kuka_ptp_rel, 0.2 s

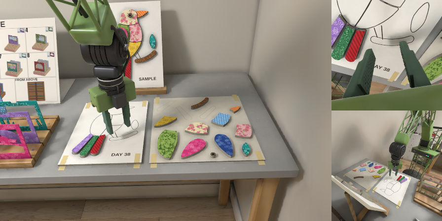R joints -9 47 100 0 33 -48, 874 136 38, 0 0 -100, 84 -55 -1, 44. Torso joints 628. Camera 358 -220 503, 77 31 -56, 35 -94 -4

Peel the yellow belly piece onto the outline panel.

PTP_REL {A1 0.77, A2 0.52, A3 -1.51, A4 0.09, A5 1.05, A6 7.42}
